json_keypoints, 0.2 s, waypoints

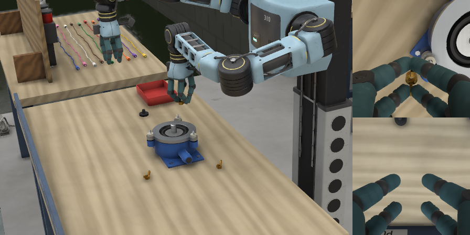R 569 -251 252, 0 0 -100, 0 100 0, 22, tips 19 -19 131, 19 19 131, -19 19 131, -19 -19 131. L 396 -52 138, -1 0 -100, 82 58 0, 0, tips 19 5 130, 19 -6 130, -19 -8 130, -19 7 130. Base. Camera 1001 1622 907, -30 -86 -42, -93 35 -6
{"right": {"points": [568.6, -251.2, 371.9, 568.5, -272.5, 252.0, 568.5, -230.1, 251.9], "thumb": [18.6, -19.3, 131.3], "index": [18.6, 19.4, 131.2], "middle": [-18.6, 19.4, 131.2], "ring": [-18.6, -19.4, 131.2]}, "left": {"points": [397.1, -52.1, 258.1, 404.6, -46.0, 138.1, 388.3, -57.6, 138.2], "thumb": [18.5, 4.6, 129.8], "index": [18.6, -5.7, 130.4], "middle": [-18.6, -7.5, 130.5], "ring": [-18.6, 6.8, 129.9]}, "base": [0.0, 0.0, 0.000]}

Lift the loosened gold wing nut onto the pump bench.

{"right": {"points": [568.1, -251.7, 371.9, 568.2, -272.9, 251.9, 568.2, -230.7, 251.9], "thumb": [18.6, -19.2, 131.3], "index": [18.6, 19.1, 131.6], "middle": [-18.6, 19.1, 131.6], "ring": [-18.6, -19.0, 131.6]}, "left": {"points": [350.6, -97.7, 199.8, 360.0, -97.4, 79.7, 339.8, -97.9, 79.9], "thumb": [18.5, -8.9, 122.5], "index": [18.6, 16.3, 116.9], "middle": [-18.6, 15.1, 117.0], "ring": [-18.6, -14.0, 117.8]}, "base": [-0.4, 0.1, 0.000]}
